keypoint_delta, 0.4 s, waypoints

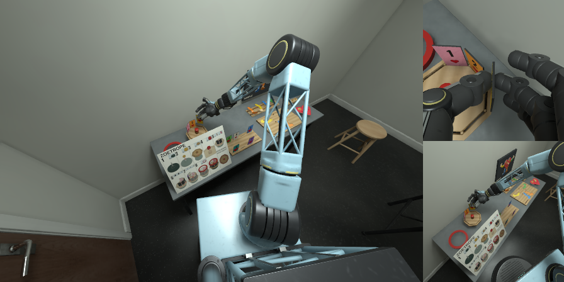R -90 747 787, -73 66 17, 24 1 97, 0, tips 0 -12 176, 30 26 178, 0 9 177, -30 26 178. Camera 916, 0 81 59, 100 0 0

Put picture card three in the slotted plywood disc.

R495510492500500501500500501t500510496i500500500m500484492r500500500
